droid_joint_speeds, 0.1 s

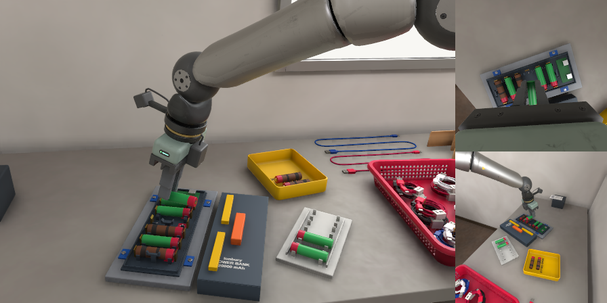R joints 33 48 -9 71 12 47 -15, 591 -431 915, 23 -14 -96, -52 -86 0, 16. Torso joints 489. Camera 604 216 1301, -17 -89 -43, -98 17 3

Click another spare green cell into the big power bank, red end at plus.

[0.14, 0.23, 0.23, -0.37, -0.05, 0.19, -0.57, 1.00, 0.000]
